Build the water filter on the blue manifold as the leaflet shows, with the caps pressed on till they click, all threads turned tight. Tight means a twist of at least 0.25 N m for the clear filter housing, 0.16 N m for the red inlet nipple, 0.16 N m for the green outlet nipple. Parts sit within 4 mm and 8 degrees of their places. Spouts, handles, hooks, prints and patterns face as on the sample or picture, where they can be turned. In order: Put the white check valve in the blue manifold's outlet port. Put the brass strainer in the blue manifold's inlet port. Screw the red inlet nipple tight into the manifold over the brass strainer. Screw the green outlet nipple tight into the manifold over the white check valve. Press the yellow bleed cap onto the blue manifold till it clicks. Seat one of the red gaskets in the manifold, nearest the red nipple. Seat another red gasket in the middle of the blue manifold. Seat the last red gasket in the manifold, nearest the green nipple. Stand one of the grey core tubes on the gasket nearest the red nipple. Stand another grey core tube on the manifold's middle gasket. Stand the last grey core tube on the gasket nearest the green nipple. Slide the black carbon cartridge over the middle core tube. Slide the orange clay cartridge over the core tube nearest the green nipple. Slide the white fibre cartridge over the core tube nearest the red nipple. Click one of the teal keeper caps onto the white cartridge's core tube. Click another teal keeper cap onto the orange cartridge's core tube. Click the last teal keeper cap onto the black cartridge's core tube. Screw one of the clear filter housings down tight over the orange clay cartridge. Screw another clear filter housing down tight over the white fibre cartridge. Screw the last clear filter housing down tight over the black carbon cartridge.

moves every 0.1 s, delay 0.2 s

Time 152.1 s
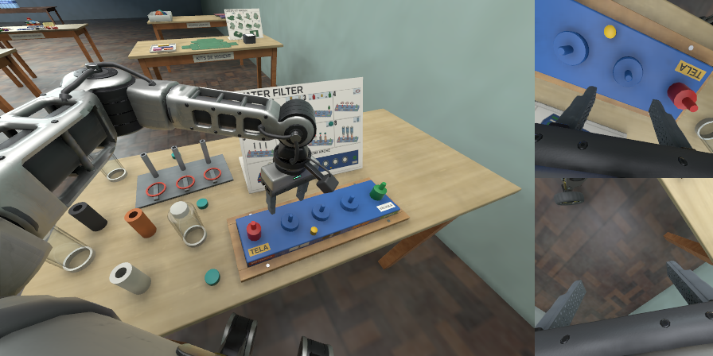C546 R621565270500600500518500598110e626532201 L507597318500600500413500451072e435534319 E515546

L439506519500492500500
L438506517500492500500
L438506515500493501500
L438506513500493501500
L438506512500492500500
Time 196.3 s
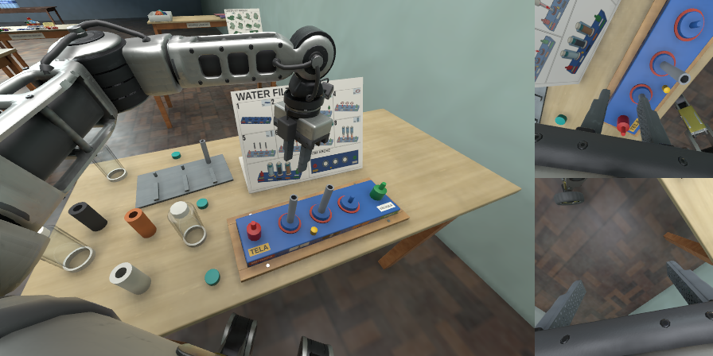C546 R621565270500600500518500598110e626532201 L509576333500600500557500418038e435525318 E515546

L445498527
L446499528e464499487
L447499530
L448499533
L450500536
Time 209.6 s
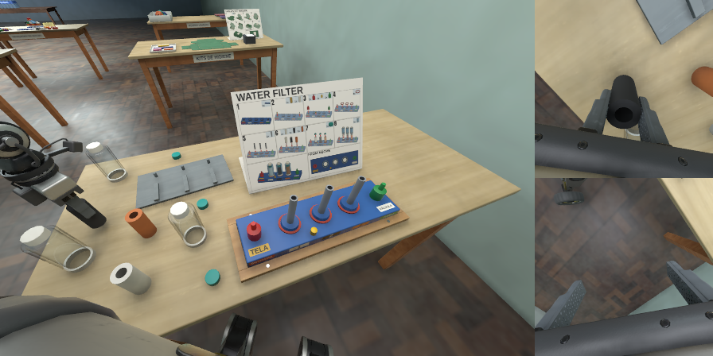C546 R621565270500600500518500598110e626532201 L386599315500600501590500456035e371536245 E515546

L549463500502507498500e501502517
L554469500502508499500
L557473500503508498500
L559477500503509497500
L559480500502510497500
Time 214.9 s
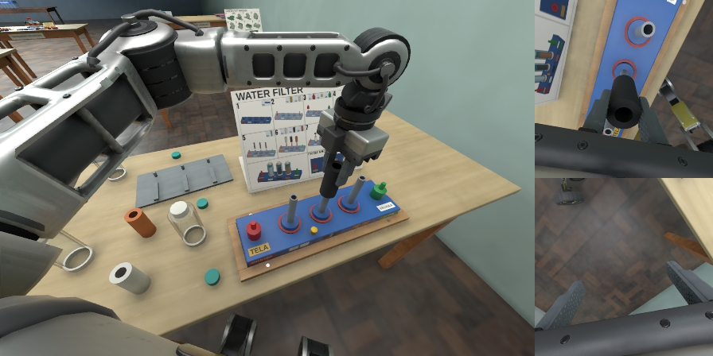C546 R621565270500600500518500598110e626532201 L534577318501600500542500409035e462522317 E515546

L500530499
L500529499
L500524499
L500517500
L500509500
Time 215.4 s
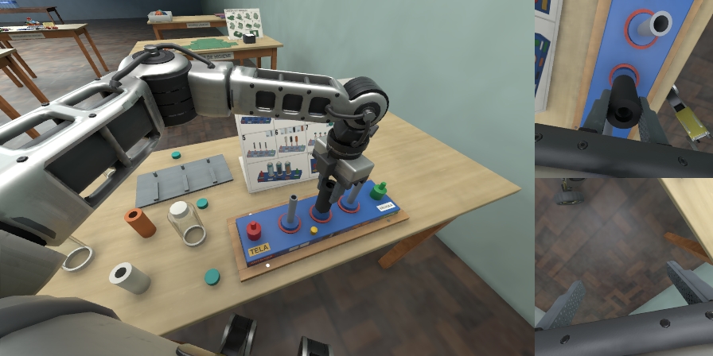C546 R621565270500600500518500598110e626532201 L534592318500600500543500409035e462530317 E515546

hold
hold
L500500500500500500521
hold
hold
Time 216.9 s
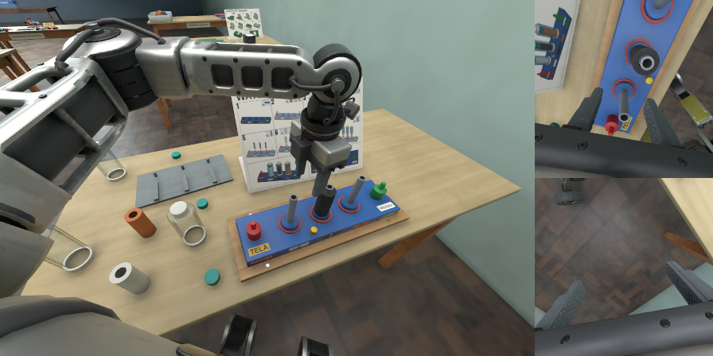C546 R621565270500600500518500598110e626532201 L514578317501600501543500409056e442523319 E515546

L437502495e438501484
L437503495e437502477
L436504495
L436503495
L436503496
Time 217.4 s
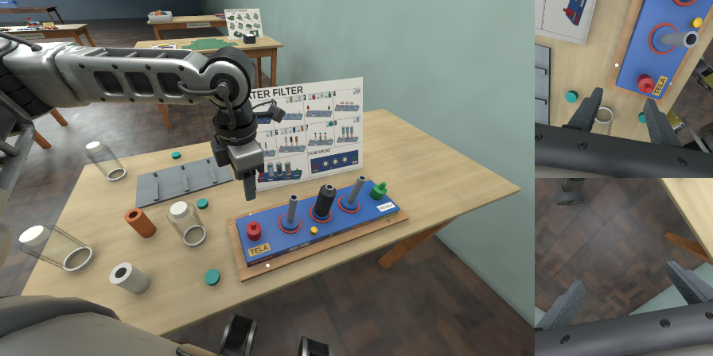C546 R621565270500600500518500598110e626532201 L480579314501600501543500410056e407524308 E515546

L436503496
L437503496
L437505495
L437509495
L441514496
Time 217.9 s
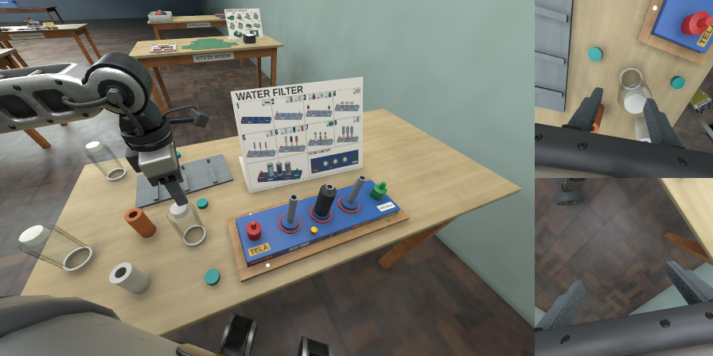C546 R621565270500600500518500598110e626532201 L445581312501600501543500409056e380531281 E515546

L447520497
L458522497
L471520498
L484514499
L494506500
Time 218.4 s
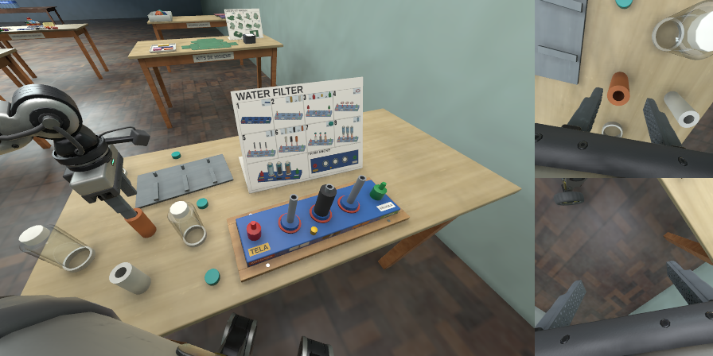C546 R621565270500600500518500598110e626532201 L420591310500600500542500409056e372534256 E515546

hold
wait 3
L501500500
hold
hold
hold
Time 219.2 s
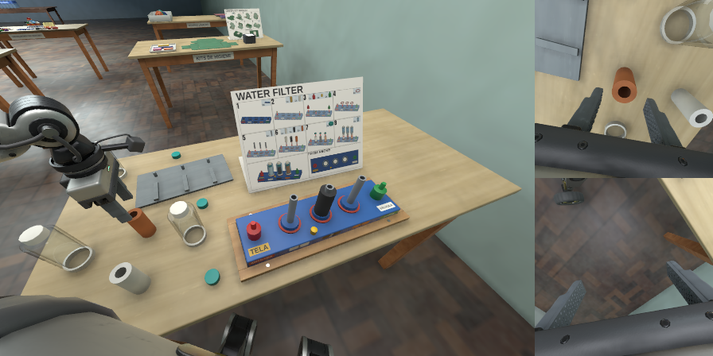C546 R621565270500600500518500598110e626532201 L419592310500600500542500409056e372534255 E515546

L500507500
L500515499
L500522499
L500526500
L500524500
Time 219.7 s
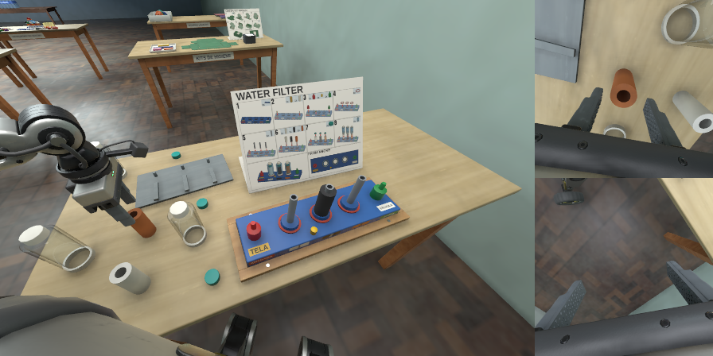C546 R621565270500600500518500598110e626532201 L419598310500600500542500409056e372534256 E515546

L500518500
L500510500
hold
hold
hold
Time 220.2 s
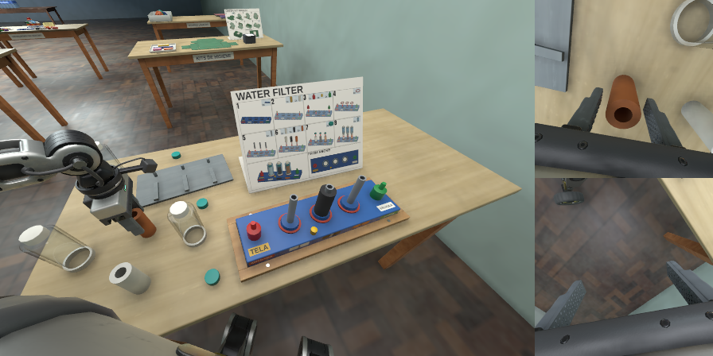C546 R621565270500600500518500598110e626532201 L419606310500600500543500410056e372534258 E515546

L500499500500500500477
hold
hold
hold
hold
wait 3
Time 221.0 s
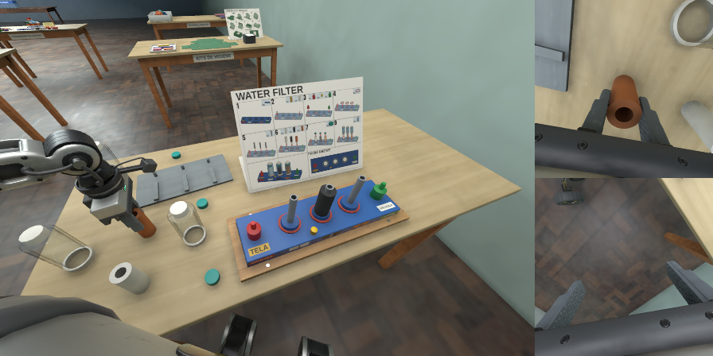C546 R621565270500600500518500598110e626532201 L419606310500600500543500410036e372534258 E515546

L501495500500500500495
L502486500
L507474501
L516462502500500499500
L523454502500500498500
L527450502501500498500
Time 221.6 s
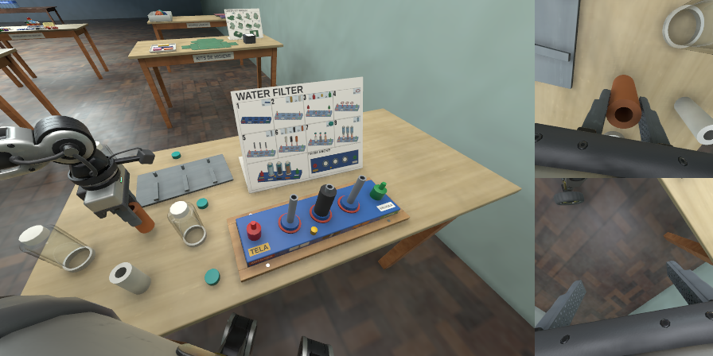C546 R621565270500600500518500598110e626532201 L422595311501600500543500410036e372534258 E515546

L532450503501500498500
L536453504501500498500
Re500499500 L543464504501500497500e516487541
L552479505501500497500e520483545
L558490506501500497500e528482549
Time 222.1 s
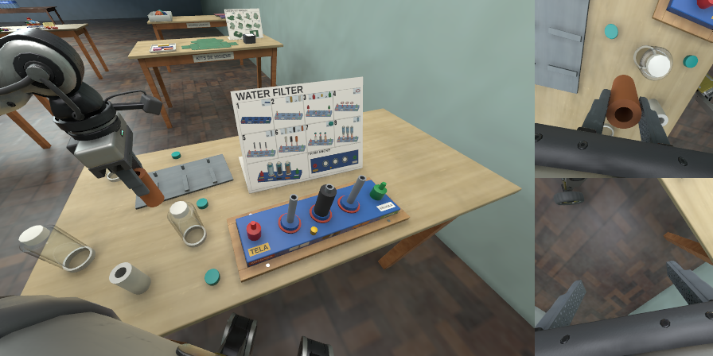C546 R621565270500600500518500598110e626532201 L441571312505600502543500409036e377531275 E515546

L561496505501500496500e534485548
L561498505502500496500e539486545
L561498506502500496500e541487541
L561498506502500496500
L562498506502500496500
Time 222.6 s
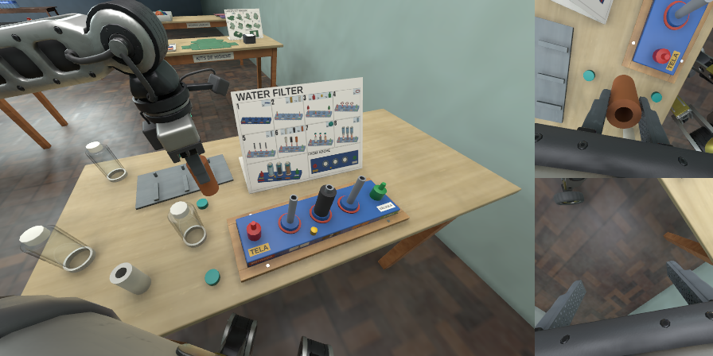C546 R621565270500600500518500598110e626532201 L470568314509599505542500409036e392523296 E515546

L562498506502500495500
L561498506502500496500
L561498507502500496500e553492518
L562498507501500496500
L561498507501500496500
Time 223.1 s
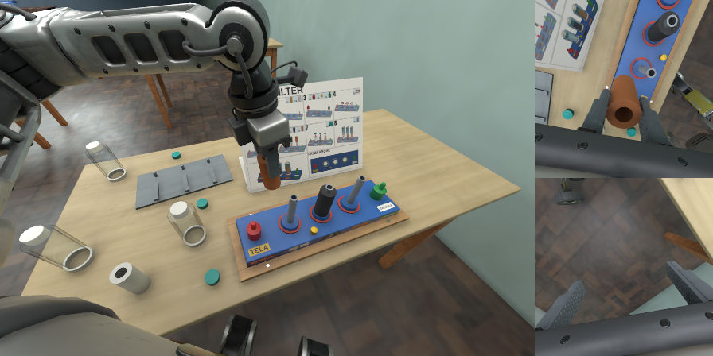C546 R621565270500600500518500598110e626532201 L507566317516598508543500410036e426517315 E515546

L561499506502500497500
L559499506502500497500
L555500506
L544503506501500497500
L531507505
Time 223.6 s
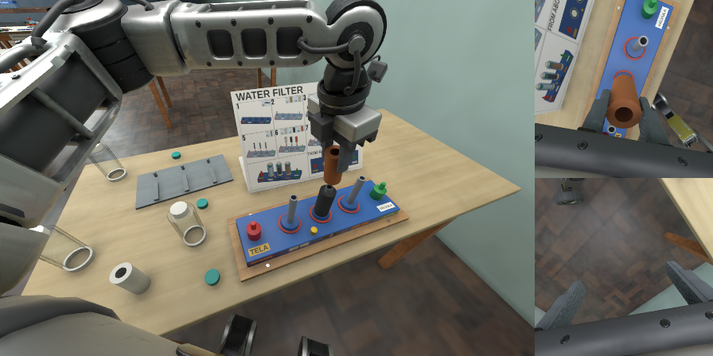C546 R621565270500600500518500598110e626532201 L539566320520598509543500410036e456516317 E515546

L518507504
hold
hold
hold
L500500501
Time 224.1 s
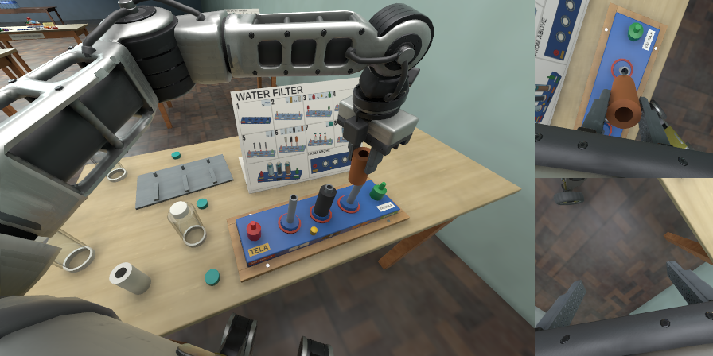C546 R621565270500600500518500598110e626532201 L548568321522597510543500410036e464518316 E515546

L503501503
L507503505
L509505506
L509505505
L507504504
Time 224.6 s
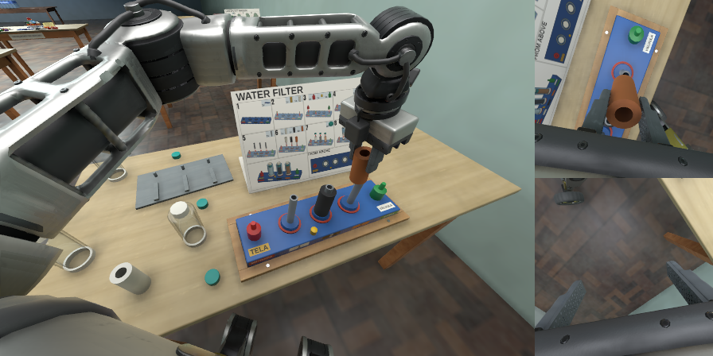C546 R621565270500600500518500598110e626532201 L550569323522597510543500410036e466519315 E515546

L505502502
L504501502
L503500502
L503500502500500502500
L503500501499500504500
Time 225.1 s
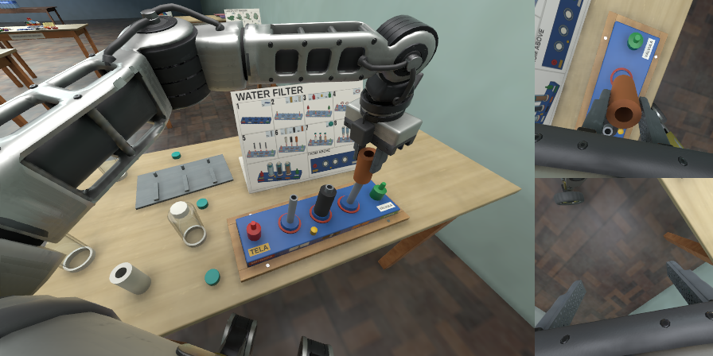C546 R621565270500600500518500598110e626532201 L553571324522597510543500410036e469520315 E515546

L504500501497500507500
L504501502496500508500
L504501502496500509500
L503502501496500509500
L502504501497500507500
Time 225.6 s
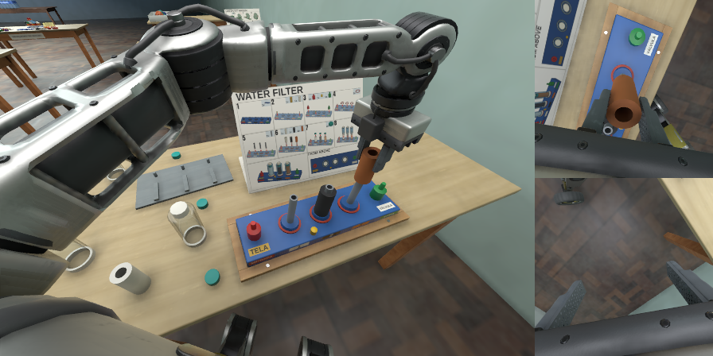C546 R621565270500600500518500598110e626532201 L555571325509599504543500410036e479520310 E515546

L501507501498500505500
L500507501
hold
L499501500500500500500
hold
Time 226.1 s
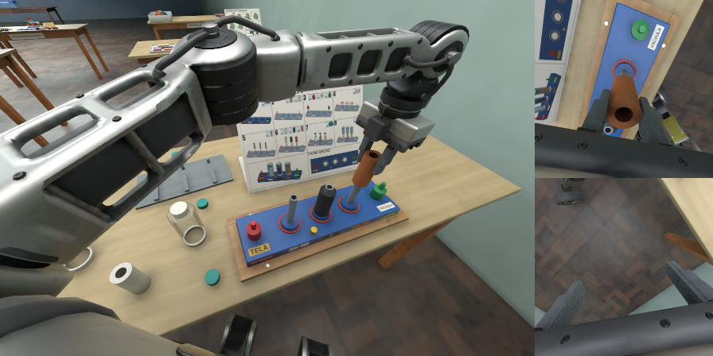C546 R621565270500600500518500598110e626532201 L556574326501600501543500409036e485522307 E515546

hold
L500499500
L500500500
L500506500
L500514500
L501522500499500501500
L501526500
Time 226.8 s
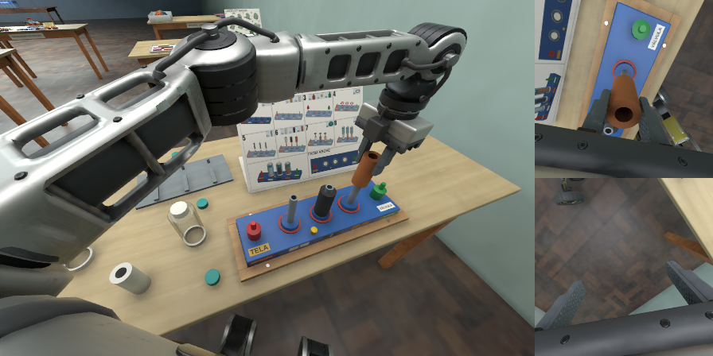C546 R621565270500600500518500598110e626532201 L556575326501600501542500409036e485523307 E515546

L500529499
L500528499
L500523500
L500517500
L500509500
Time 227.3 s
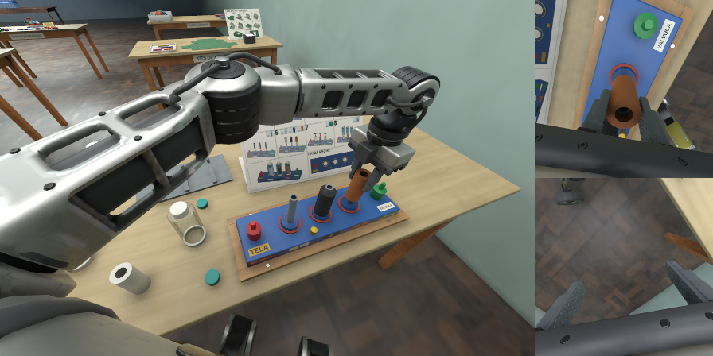C546 R621565270500600500518500598110e626532201 L556590325500600500543500410036e486531308 E515546

hold
L500500500
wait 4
L499500499
hold
hold
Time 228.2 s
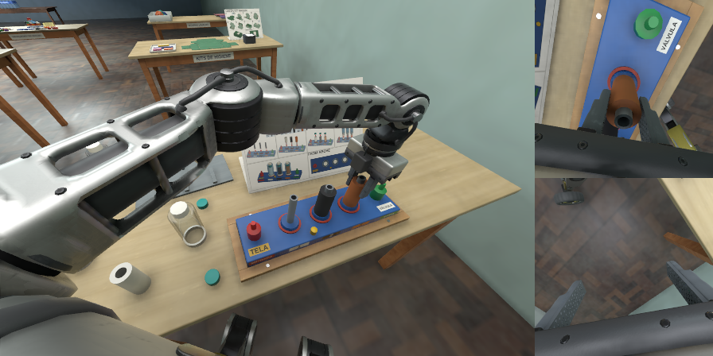C546 R621565270500600500518500598110e626532201 L556594325500600500543500409036e486533308 E515546

L500501500500500500520
hold
hold
hold
L500498500
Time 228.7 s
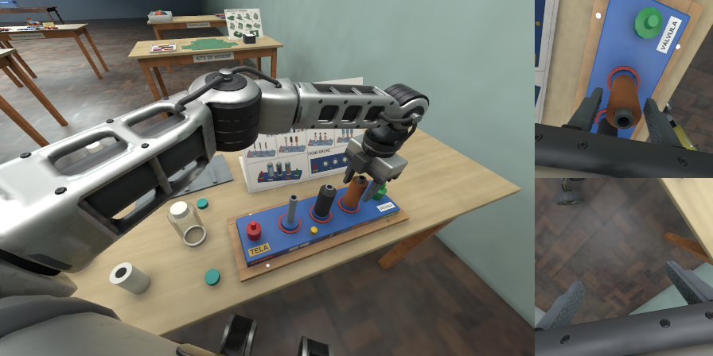C546 R621565270500600500518500598110e626532201 L556594325501600500542500409056e486533308 E515546

L500490500
L498480500
L491470500
L481465498
L464474496
L448488494
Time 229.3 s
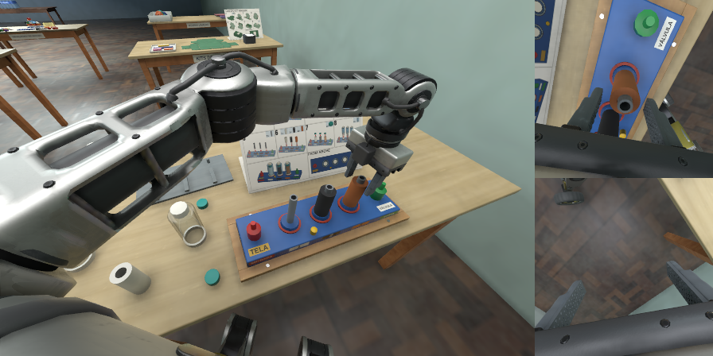C546 R621565270500600500518500598110e626532201 L554586325501600500542500409056e483528309 E515546

L441496494
L440499494
L440501493
L440502493499500501500e442497501
L444504494e447499497
